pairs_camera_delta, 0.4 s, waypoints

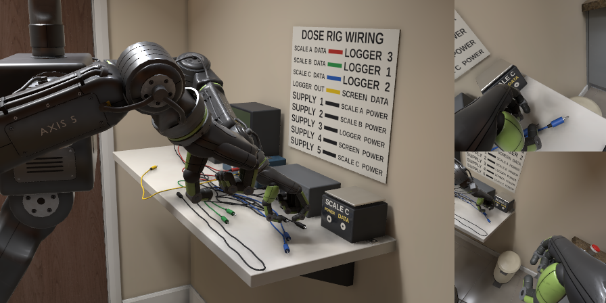R -11 67 704, -6 88 47, 89 -17 43, 10, tips 18 29 106, 17 65 108, 6 43 74, -10 40 66, -21 39 60. L 138 167 1171, 7 100 4, -100 7 -4, 10, tips 18 -29 107, 18 -65 108, 7 -44 74, -10 -40 66, -21 -39 59. Base. Camera 504, 1 -97 -25

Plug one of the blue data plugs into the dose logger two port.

R: position x=+0 y=+0 z=+0 rotation rx=+0.1 ry=+0.0 rz=-0.1 grip=+1 thumb thumb_x=+0 thumb_y=+0 thumb_z=+0 index index_x=+0 index_y=+0 index_z=-1 middle middle_x=+0 middle_y=+0 middle_z=+0 ring ring_x=+0 ring_y=+0 ring_z=+0 little little_x=+0 little_y=+0 little_z=+0 | L: position x=-3 y=+44 z=-24 rotation rx=-0.6 ry=+0.3 rz=+0.3 grip=-1 thumb thumb_x=+0 thumb_y=+0 thumb_z=+0 index index_x=+0 index_y=+0 index_z=+0 middle middle_x=+0 middle_y=+0 middle_z=+0 ring ring_x=+0 ring_y=+0 ring_z=-1 little little_x=+0 little_y=+0 little_z=-1
